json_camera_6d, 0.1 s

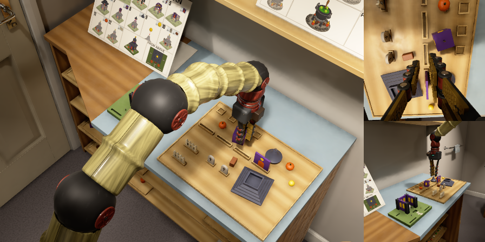R 191 46 1461, 1 60 80, 66 -60 44, 18. Base. Camera 1305, 0 -61 -80
{"arm": {"position": [0.191, 0.046, 1.461], "rotation": [-0.749, -0.529, 0.399, 0.663, -0.603, 0.444], "gripper": 0.018}, "base": [0.000, 0.000, 0.000]}

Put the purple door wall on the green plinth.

{"arm": {"position": [0.231, 0.073, 1.444], "rotation": [-0.749, -0.525, 0.405, 0.663, -0.603, 0.444], "gripper": 0.018}, "base": [0.000, 0.000, 0.000]}
